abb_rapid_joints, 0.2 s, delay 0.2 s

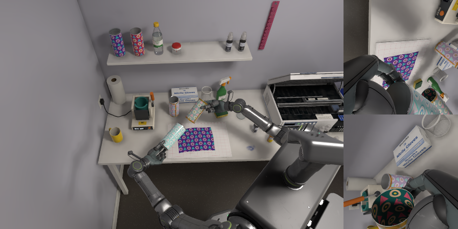R joints 8 33 100 54 -44 101, 695 -359 266, 59 80 -6, 60 -49 -63, 71, tips 18 9 148, 28 97 149, 8 98 149, -12 51 67, -26 50 61. L joints 31 5 68 73 -84 95, 681 6 235, -2 -97 23, -10 24 97, 62, tips 18 -20 148, 29 -98 149, 7 -101 149, -12 -51 67, -26 -49 60. Torso joints 858. Camera 114 465 1446, 45 -43 -79, -72 -70 -3
T_ROB_R: MoveAbsJ [8.2,33.0,99.7,53.5,-43.7,100.7], vmax, fine, tool0;
T_ROB_R: g_MoveTo 70.6;
T_ROB_R: Set_thumb [18.5,9.4,147.7];
T_ROB_R: Set_index [28.0,97.5,149.3];
T_ROB_R: Set_middle [7.8,98.1,149.3];
T_ROB_R: Set_ring [-12.3,50.9,66.7];
T_ROB_R: Set_little [-26.1,49.5,60.8];
T_ROB_L: MoveAbsJ [31.4,5.3,68.3,72.6,-84.2,95.0], vmax, fine, tool0;
T_ROB_L: g_MoveTo 62.2;
T_ROB_L: Set_thumb [18.1,-19.8,148.1];
T_ROB_L: Set_index [28.9,-98.1,149.3];
T_ROB_L: Set_middle [7.3,-101.5,149.2];
T_ROB_L: Set_ring [-11.8,-50.9,66.6];
T_ROB_L: Set_little [-26.1,-49.4,60.1];
Set_torso [858.4];

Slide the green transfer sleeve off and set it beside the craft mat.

T_ROB_R: MoveAbsJ [10.6,32.3,98.0,34.8,-50.3,99.4], vmax, fine, tool0;
T_ROB_R: g_MoveTo 55.2;
T_ROB_R: Set_thumb [19.3,24.2,146.9];
T_ROB_R: Set_index [27.1,90.3,148.9];
T_ROB_R: Set_middle [7.8,91.2,148.3];
T_ROB_R: Set_ring [-12.6,51.2,66.4];
T_ROB_R: Set_little [-25.4,48.9,61.1];
T_ROB_L: MoveAbsJ [31.3,5.3,68.2,72.8,-84.1,94.9], vmax, fine, tool0;
T_ROB_L: g_MoveTo 47.6;
T_ROB_L: Set_thumb [22.0,-65.4,133.8];
T_ROB_L: Set_index [26.6,-73.4,145.4];
T_ROB_L: Set_middle [6.6,-75.7,143.2];
T_ROB_L: Set_ring [-12.0,-51.2,66.5];
T_ROB_L: Set_little [-25.2,-48.5,60.9];
